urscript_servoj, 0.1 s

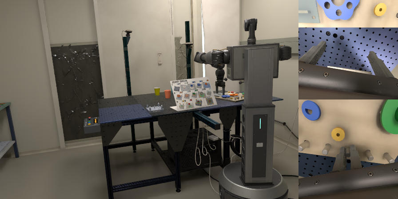R joints 84 13 -113 79 -65 -2 99, 550 -132 32, 0 0 -100, 85 -53 1, 11. L joints 91 20 -113 98 -67 -3 -81, 505 157 83, 0 -1 -100, -93 -37 0, 102. Torso joints 783. Base. Camera -1976 653 574, 97 10 -20, 8 -99 -7
servoj([1.4643, 0.2186, -1.9722, 1.3746, -1.1366, -0.0277, 1.7323]) # right
rq_move(230) # right
servoj([1.5800, 0.3499, -1.9711, 1.7155, -1.1705, -0.0488, -1.4058]) # left
rq_move(20) # left
set_torso([0.783])
set_base([0.000, 0.000, 0.0000])

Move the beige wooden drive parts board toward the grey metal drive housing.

servoj([1.4558, 0.2326, -1.9501, 1.4851, -1.1564, -0.0759, 1.8158]) # right
rq_move(255) # right
servoj([1.5808, 0.3503, -1.9705, 1.7201, -1.1713, -0.0509, -1.4021]) # left
